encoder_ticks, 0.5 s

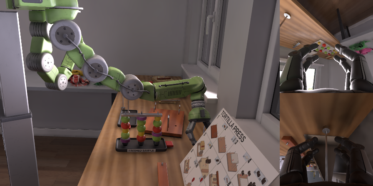R joints 19 38 10 47 107 121 142, 555 -498 84, -23 -48 -85, 90 -44 0, 44, tips 18 -30 147, 18 30 146, -18 30 146, -18 -30 147. L joints 38 -20 49 111 147 130 27, 452 412 246, 59 16 -79, -26 97 1, 44, tips 18 30 146, 18 -30 147, -18 -30 147, -18 30 147. Torso joints 739. Base. Camera -172 -1147 585, 51 81 -29, 85 -52 2
2262,2486,2158,2580,3260,3425,3663,44,18,-30,147,18,30,146,-18,30,146,-18,-30,147,2482,1823,2600,3308,3722,3527,2360,44,18,30,146,18,-30,147,-18,-30,147,-18,30,147,739,0,0,2048

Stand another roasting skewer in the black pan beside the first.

2288,2536,2065,2516,3344,3272,3780,44,18,-30,147,18,30,147,-18,30,147,-18,-30,147,2482,1823,2600,3307,3722,3527,2360,44,19,30,146,18,-30,147,-18,-30,146,-18,31,146,739,0,0,2048
